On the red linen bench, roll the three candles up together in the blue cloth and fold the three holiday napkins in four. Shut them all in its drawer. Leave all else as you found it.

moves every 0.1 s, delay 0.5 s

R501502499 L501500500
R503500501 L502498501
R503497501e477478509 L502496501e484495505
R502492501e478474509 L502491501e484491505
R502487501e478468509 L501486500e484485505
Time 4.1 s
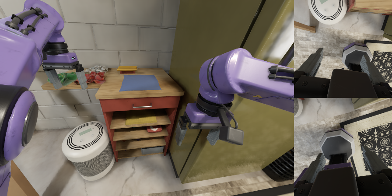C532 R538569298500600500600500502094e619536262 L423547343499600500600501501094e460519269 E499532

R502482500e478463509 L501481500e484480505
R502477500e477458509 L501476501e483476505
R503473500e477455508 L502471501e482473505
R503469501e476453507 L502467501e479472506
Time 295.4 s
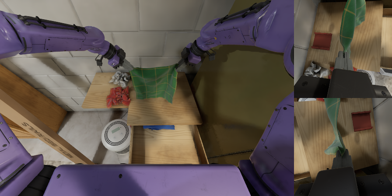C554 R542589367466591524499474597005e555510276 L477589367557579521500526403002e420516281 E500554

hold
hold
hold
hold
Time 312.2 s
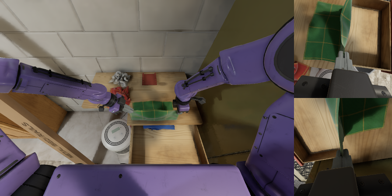C554 R548634321514599500500500600005e547510274 L476630321562579501500500400002e405522281 E500554

hold
hold
hold
hold
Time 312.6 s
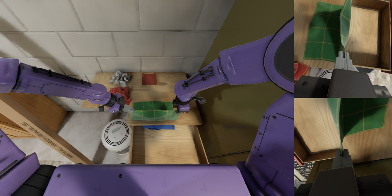C554 R548634321514599500500500600005e547510274 L476630321562579501500500400002e405522281 E500554

hold
hold
hold
hold
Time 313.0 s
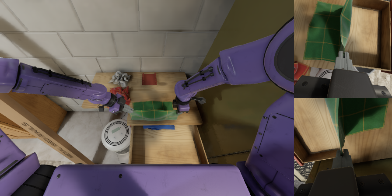C554 R548634321514599500500500600005e547510274 L476630321562579501500500400002e405522281 E500554

hold
hold
hold
hold
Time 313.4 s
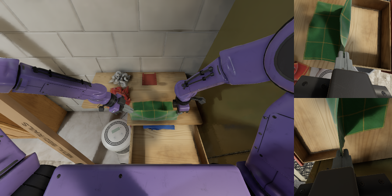C554 R548634321514599500500500600005e547510274 L476630321562579501500500400002e405522281 E500554

hold
hold
hold
hold
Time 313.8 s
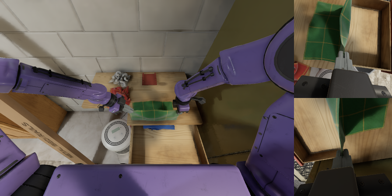C554 R548634321514599500500500600005e547510274 L476630321562579501500500400002e405522281 E500554

hold
hold
hold
hold
